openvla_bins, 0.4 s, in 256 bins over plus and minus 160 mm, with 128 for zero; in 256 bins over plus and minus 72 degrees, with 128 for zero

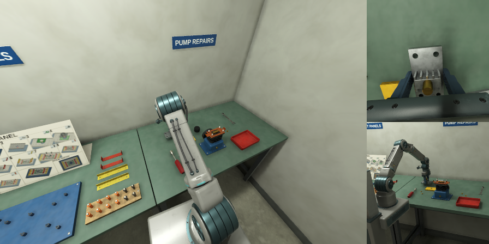R -91 85 945, 1 76 65, -42 -59 69, 58. Base. Head -20 41. Camera 726, 0 -75 -66

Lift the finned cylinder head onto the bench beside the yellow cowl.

128 139 138 128 128 128 110 128 128 128 128 128
